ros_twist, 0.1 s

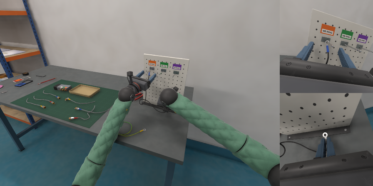R 885 42 44, 64 2 -76, -10 -99 -11, 5. L 927 174 241, 90 -36 25, -37 -93 0, 75. Camera 150 24 554, 84 22 -49, 25 -97 0

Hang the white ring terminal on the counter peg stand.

right_twist: {linear: {x: 0.000, y: 0.000, z: 0.000}, angular: {x: 0.00, y: 0.00, z: 0.00}}
right_gripper: {position: 0.000}
left_twist: {linear: {x: 0.000, y: 0.000, z: 0.000}, angular: {x: 0.00, y: 0.00, z: 0.00}}
left_gripper: {position: 0.075}
